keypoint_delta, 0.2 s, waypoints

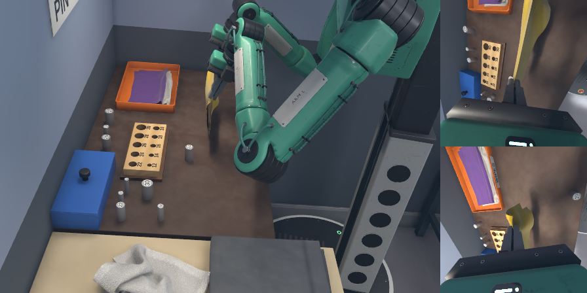R 41 700 1370, -37 93 -1, 93 37 0, 2. L 39 701 1189, -37 93 1, 93 37 1, 2. Base. Camera 899, 5 60 80, 100 -8 0

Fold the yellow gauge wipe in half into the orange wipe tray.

R489499514507504500499500500 L490499514497498498505501498 B500500500
